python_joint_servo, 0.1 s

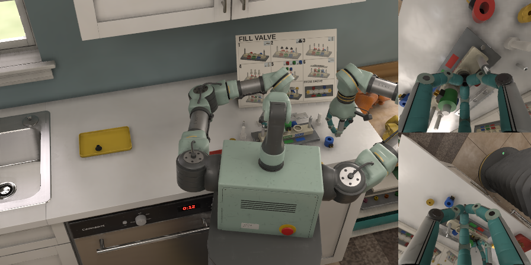R joints 112 53 -99 120 -110 110 94, 411 -251 138, 0 0 -100, -45 89 0, 3, tips 0 -9 146, 8 5 146, -9 4 146. L joints 84 7 -78 88 -141 126 123, 486 -36 57, 0 0 -100, 4 100 0, 8, tips 0 12 132, 11 -6 132, -10 -6 131. Torso joints 370. Base. Camera -871 69 1312, 72 10 -69, 12 -99 -2
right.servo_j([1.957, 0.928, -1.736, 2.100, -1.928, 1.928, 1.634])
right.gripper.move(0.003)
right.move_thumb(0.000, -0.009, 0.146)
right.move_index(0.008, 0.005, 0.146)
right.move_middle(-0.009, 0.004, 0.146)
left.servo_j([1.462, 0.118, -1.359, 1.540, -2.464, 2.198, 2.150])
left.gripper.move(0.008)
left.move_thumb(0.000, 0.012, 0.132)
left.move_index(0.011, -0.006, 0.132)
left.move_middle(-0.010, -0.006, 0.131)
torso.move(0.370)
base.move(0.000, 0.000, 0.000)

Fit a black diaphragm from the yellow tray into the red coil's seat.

right.gripper.move(0.000)
right.move_thumb(-0.001, -0.001, 0.142)
right.move_index(-0.002, 0.000, 0.140)
right.move_middle(0.001, -0.002, 0.141)
left.servo_j([1.457, 0.119, -1.360, 1.546, -2.466, 2.197, 2.155])
left.gripper.move(0.000)
left.move_thumb(0.000, 0.008, 0.130)
left.move_index(0.005, -0.001, 0.128)
left.move_middle(-0.005, -0.002, 0.128)
